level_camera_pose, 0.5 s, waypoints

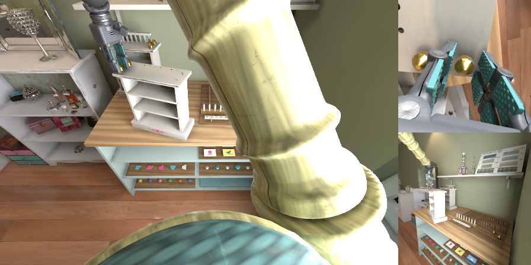R -325 283 643, 0 100 0, -50 0 -87, 33. Base. Camera 615, 0 73 69, 100 0 0
R419571411500600500450500413033 B500500500

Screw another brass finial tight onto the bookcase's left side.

R419571411501600500544499410033
